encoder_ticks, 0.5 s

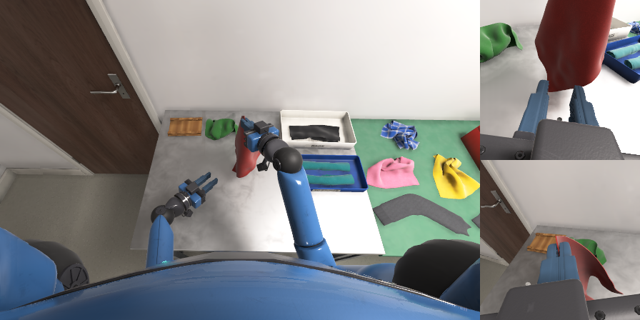R joints -17 -4 124 16 -49 -7, 554 -18 339, 82 48 -31, 46 -88 -13, 2. L joints 11 -19 95 84 -51 -97, 450 112 127, 72 -65 -24, -67 -74 0, 28. Torso joints 835. Base. Head 0 60. Camera 97 0 894, 50 0 -87, 0 -100 0
1849,2001,3456,2228,1486,1972,2,2175,1827,3132,2998,1463,941,28,835,0,0,2048,2047,2733

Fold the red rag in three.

1849,2001,3457,2228,1485,1972,0,2175,1826,3133,2997,1462,942,28,835,0,0,2048,2047,2733
